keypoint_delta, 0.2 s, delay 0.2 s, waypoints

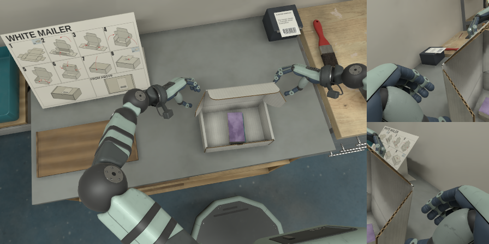R 311 819 386, -58 77 -27, -61 -19 77, 40, tips 12 13 104, 18 66 105, 3 66 105, -11 67 102. L 25 815 347, 63 77 -12, -41 19 -89, 42, tips 12 -13 104, 18 -67 106, 3 -67 105, -10 -67 102. Base. Camera 1006, -1 95 31, 100 1 0

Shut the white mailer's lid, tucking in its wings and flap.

R500501501497498503503500496t500501500i500499500m500500500r500499500 L500500500499499500499500500t500500500i500500500m500499500r500499500 B500500500
